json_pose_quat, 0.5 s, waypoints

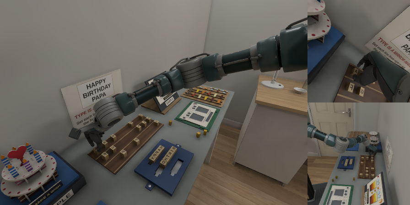R 680 -81 840, 0 1 -100, 93 -37 -1, 16, tips 15 25 124, 15 69 125, 6 44 74, -10 40 66, -21 39 59. Base. Camera 344 265 1284, 24 -84 -49, -96 -28 1
{"arm": {"position": [0.680, -0.081, 0.840], "rotation": [0.005, -0.827, -0.563, -0.002], "gripper": 0.016, "thumb": [0.015, 0.025, 0.124], "index": [0.015, 0.069, 0.125], "middle": [0.006, 0.044, 0.074], "ring": [-0.010, 0.040, 0.066], "little": [-0.021, 0.039, 0.059]}, "base": [0.000, 0.000, 0.000]}

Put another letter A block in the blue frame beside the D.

{"arm": {"position": [0.679, -0.082, 0.829], "rotation": [-0.003, -0.827, -0.563, 0.000], "gripper": 0.012, "thumb": [0.015, 0.027, 0.125], "index": [0.015, 0.068, 0.126], "middle": [0.006, 0.044, 0.075], "ring": [-0.010, 0.040, 0.067], "little": [-0.021, 0.039, 0.060]}}
